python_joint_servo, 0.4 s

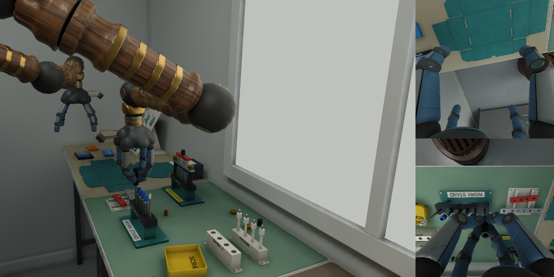R joints 44 63 -99 112 60 -93 58, 584 -115 160, 2 -1 -100, 98 19 2, 12, tips 0 -14 178, 16 0 178, 0 18 178, -16 0 178. L joints -12 65 63 64 -55 -100 47, 823 447 240, 0 0 -100, 0 -100 0, 195, tips 0 110 179, 110 0 179, 0 -110 179, -110 0 179. Torso joints 535. Camera -233 -817 520, 87 46 -20, 47 -88 4
right.servo_j([0.772, 1.096, -1.719, 1.963, 1.047, -1.620, 1.018])
right.gripper.move(0.012)
right.move_thumb(0.000, -0.014, 0.178)
right.move_index(0.016, 0.000, 0.178)
right.move_middle(0.000, 0.018, 0.178)
right.move_ring(-0.016, 0.000, 0.178)
left.servo_j([-0.204, 1.129, 1.105, 1.109, -0.960, -1.742, 0.827])
left.gripper.move(0.195)
left.move_thumb(0.000, 0.110, 0.179)
left.move_index(0.110, 0.000, 0.179)
left.move_middle(0.000, -0.110, 0.179)
left.move_ring(-0.110, 0.000, 0.179)
torso.move(0.535)

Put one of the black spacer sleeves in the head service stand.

right.servo_j([0.778, 1.046, -1.794, 1.890, 0.973, -1.542, 0.986])
right.gripper.move(0.000)
right.move_thumb(0.000, -0.004, 0.173)
right.move_index(0.001, 0.000, 0.170)
right.move_middle(0.000, 0.004, 0.171)
right.move_ring(-0.002, 0.001, 0.170)
